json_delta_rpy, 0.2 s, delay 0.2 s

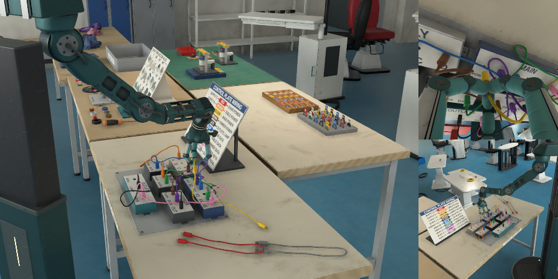R 537 -166 927, -22 -5 -97, -69 -69 19, 0, tips 0 -8 135, 6 3 138, -8 5 137. Base. Camera -929 -1142 1744, 79 49 -37, 53 -85 0

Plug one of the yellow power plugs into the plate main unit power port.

{"arm": {"position": {"x": 0.2, "y": -0.6, "z": -4.3}}}
